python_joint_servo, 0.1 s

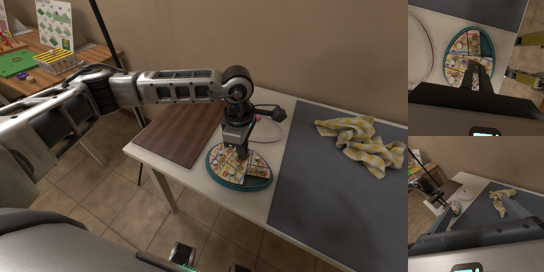R joints -15 60 72 120 -70 90 -15, 325 -405 385, 75 49 -44, 54 -84 0, 110. L joints 74 23 -82 101 -98 81 -25, 396 -9 101, -5 -25 -97, -98 21 0, 14. Torso joints 406. Base. Head 17 49. Camera 114 23 476, 62 19 -76, 29 -96 0
right.servo_j([-0.255, 1.043, 1.263, 2.086, -1.217, 1.575, -0.267])
right.gripper.move(0.110)
left.servo_j([1.292, 0.395, -1.430, 1.765, -1.708, 1.412, -0.441])
left.gripper.move(0.014)
torso.move(0.406)
base.move(0.000, 0.000, 0.000)
head.move(0.294, 0.860)

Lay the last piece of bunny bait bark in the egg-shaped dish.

left.servo_j([1.299, 0.344, -1.438, 1.730, -1.675, 1.429, -0.585])
left.gripper.move(0.009)
head.move(0.293, 0.860)
